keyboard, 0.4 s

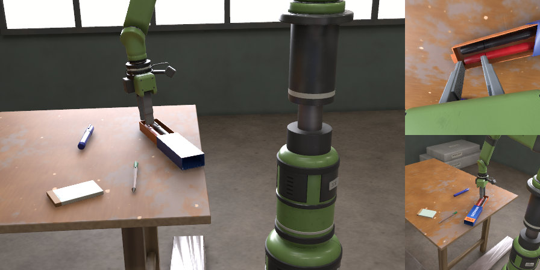R -158 426 1275, 9 100 3, 41 -1 -91, 35. Camera 457, -1 34 94, 100 2 0

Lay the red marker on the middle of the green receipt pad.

> f6
